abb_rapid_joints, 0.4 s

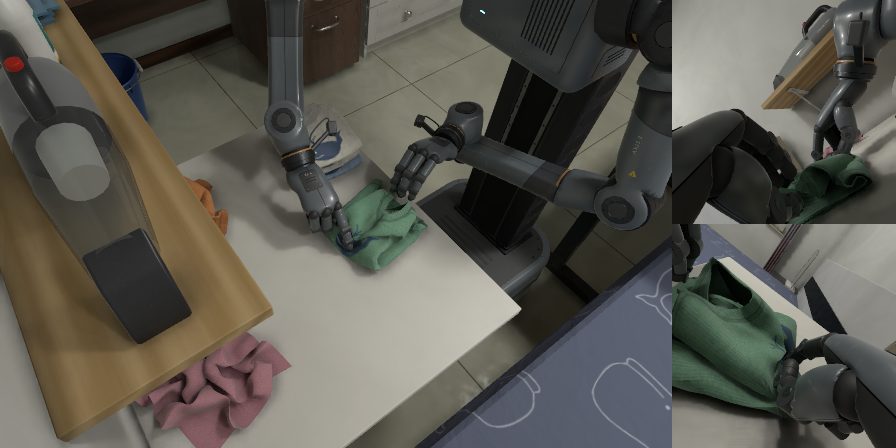R joints 71 50 -107 88 -9 20 76, 526 -4 739, 3 22 -97, 16 96 23, 0, tips 35 77 94, 30 110 120, 6 40 65, -13 37 59. L joints 5 23 -81 100 -82 -98 103, 371 22 780, 78 24 -57, -55 -17 -82, 14, tips 17 -31 123, 25 -62 124, 6 -62 124, -14 -62 121. Torso joints 581. Base. Camera 816 426 1496, -33 -47 -82, -81 58 0
T_ROB_R: MoveAbsJ [70.8,50.3,-107.0,87.7,-8.8,19.6,76.3], vmax, fine, tool0;
T_ROB_R: g_MoveTo 0.0;
T_ROB_R: Set_thumb [35.2,76.7,94.5];
T_ROB_R: Set_index [29.6,110.2,120.3];
T_ROB_R: Set_middle [5.6,40.3,64.9];
T_ROB_R: Set_ring [-13.0,37.5,59.4];
T_ROB_L: MoveAbsJ [5.0,23.2,-80.9,99.7,-81.7,-98.5,102.5], vmax, fine, tool0;
T_ROB_L: g_MoveTo 14.5;
T_ROB_L: Set_thumb [17.1,-31.3,123.3];
T_ROB_L: Set_index [24.9,-62.3,124.5];
T_ROB_L: Set_middle [5.6,-62.2,124.3];
T_ROB_L: Set_ring [-14.0,-62.4,120.6];
Set_torso [581.1];
Set_base [0.0,0.0,0.0];

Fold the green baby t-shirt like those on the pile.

T_ROB_R: MoveAbsJ [71.2,49.9,-107.7,87.5,-9.0,19.3,76.7], vmax, fine, tool0;
T_ROB_R: Set_thumb [35.2,77.7,94.5];
T_ROB_R: Set_index [29.6,105.7,121.9];
T_ROB_R: Set_middle [5.6,39.9,65.4];
T_ROB_R: Set_ring [-12.8,37.7,59.7];
T_ROB_L: MoveAbsJ [3.5,22.8,-81.6,101.7,-81.3,-98.9,100.9], vmax, fine, tool0;
T_ROB_L: g_MoveTo 16.8;
T_ROB_L: Set_thumb [17.1,-30.6,123.1];
T_ROB_L: Set_index [24.6,-62.9,124.4];
T_ROB_L: Set_middle [5.6,-63.6,124.5];
T_ROB_L: Set_ring [-13.9,-63.9,120.6];
